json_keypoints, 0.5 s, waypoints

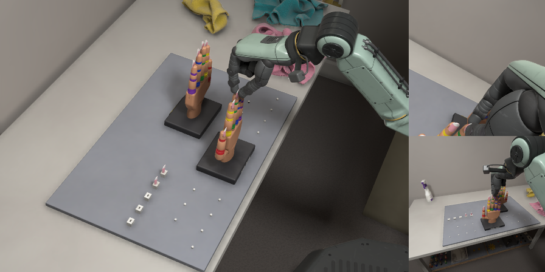R 515 -8 240, 19 -4 -98, 88 -43 19, 0, tips 19 48 148, 22 65 150, 8 54 76, -14 52 67. Base. Camera 523 1120 1154, 3 -73 -69, -98 -14 10
{"arm": {"points": [492.6, -2.8, 358.1, 506.2, -3.7, 238.4, 523.9, -12.3, 242.2], "thumb": [19.3, 47.8, 147.9], "index": [22.1, 64.7, 149.8], "middle": [8.4, 54.1, 75.8], "ring": [-13.6, 52.2, 67.1]}, "base": [0.0, 0.0, 0.000]}

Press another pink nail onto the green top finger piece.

{"arm": {"points": [492.3, -2.9, 347.8, 506.0, -3.7, 228.2, 523.6, -12.3, 232.0], "thumb": [21.2, 56.1, 145.2], "index": [23.6, 55.5, 146.5], "middle": [8.4, 53.2, 76.3]}, "base": [-0.2, 0.0, 0.000]}
